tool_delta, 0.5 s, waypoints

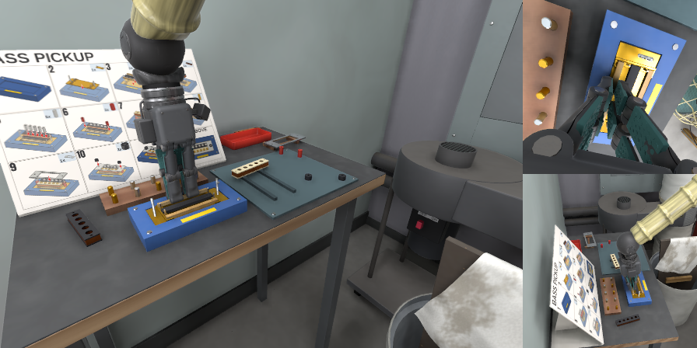R -141 234 414, 8 99 -9, 60 -12 -79, 6. Camera 274, 0 44 90, 100 -1 0

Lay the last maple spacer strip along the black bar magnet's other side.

R498498502500500500494
